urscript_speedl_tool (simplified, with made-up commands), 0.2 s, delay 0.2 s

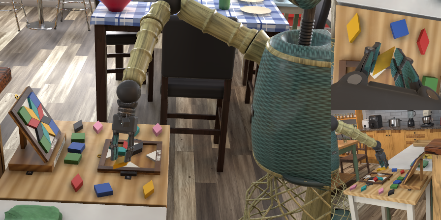R -126 933 1593, -9 91 -40, -98 0 22, 37. Camera 1021, 1 42 91, 100 -3 0

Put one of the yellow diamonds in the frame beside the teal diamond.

speedl(in_tool([-0.108, 0.080, -0.039, -0.30, -0.01, 0.63]), a=5)
rq_move(194)
